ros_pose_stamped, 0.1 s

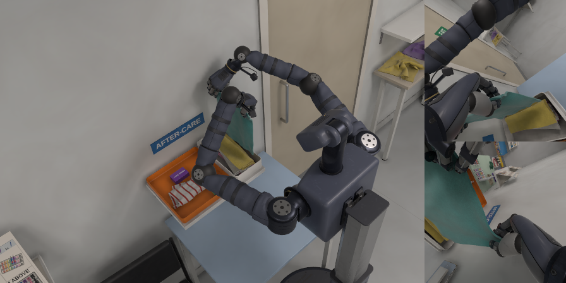R 690 -9 654, 47 4 -88, -9 100 0, 0, tips 16 42 123, 21 57 126, 4 54 124, -12 50 121, -27 51 110. L 490 -2 653, 27 2 -96, -7 100 0, 1, tips 16 -41 123, 20 -57 125, 4 -57 125, -13 -53 122, -27 -54 109. Base. Camera -460 776 1763, 60 -37 -71, -63 -77 -13
right_pose: {position: {x: 0.6902, y: -0.0087, z: 0.6535}, orientation: {x: -0.043, y: 0.969, z: 0.010, w: 0.241}}
right_gripper: {position: 0.0000}
right_thumb: {thumb_x: 0.0163, thumb_y: 0.0421, thumb_z: 0.1232}
right_index: {index_x: 0.0212, index_y: 0.0568, index_z: 0.1260}
right_middle: {middle_x: 0.0039, middle_y: 0.0536, middle_z: 0.1244}
right_ring: {ring_x: -0.0124, ring_y: 0.0497, ring_z: 0.1215}
right_little: {little_x: -0.0272, little_y: 0.0513, little_z: 0.1096}
left_pose: {position: {x: 0.4901, y: -0.0024, z: 0.6525}, orientation: {x: -0.034, y: 0.990, z: 0.005, w: 0.139}}
left_gripper: {position: 0.0009}
left_thumb: {thumb_x: 0.0161, thumb_y: -0.0413, thumb_z: 0.1227}
left_index: {index_x: 0.0205, index_y: -0.0574, index_z: 0.1251}
left_middle: {middle_x: 0.0041, middle_y: -0.0570, middle_z: 0.1245}
left_ring: {ring_x: -0.0126, ring_y: -0.0527, ring_z: 0.1219}
left_little: {little_x: -0.0272, little_y: -0.0543, little_z: 0.1092}
base: {forward: 0.0000, left: 0.0000, turn_left: 0.000}

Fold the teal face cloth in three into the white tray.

right_pose: {position: {x: 0.6905, y: -0.0087, z: 0.6491}, orientation: {x: -0.043, y: 0.969, z: 0.010, w: 0.241}}
right_thumb: {thumb_x: 0.0159, thumb_y: 0.0499, thumb_z: 0.1202}
right_index: {index_x: 0.0203, index_y: 0.0502, index_z: 0.1232}
right_middle: {middle_x: 0.0042, middle_y: 0.0518, middle_z: 0.1242}
left_pose: {position: {x: 0.4905, y: -0.0024, z: 0.6487}, orientation: {x: -0.034, y: 0.990, z: 0.005, w: 0.139}}
left_gripper: {position: 0.0003}
left_thumb: {thumb_x: 0.0163, thumb_y: -0.0472, thumb_z: 0.1207}
left_index: {index_x: 0.0204, index_y: -0.0523, index_z: 0.1237}
left_middle: {middle_x: 0.0042, middle_y: -0.0556, middle_z: 0.1238}
left_ring: {ring_x: -0.0126, ring_y: -0.0526, ring_z: 0.1219}
left_little: {little_x: -0.0273, little_y: -0.0542, little_z: 0.1092}
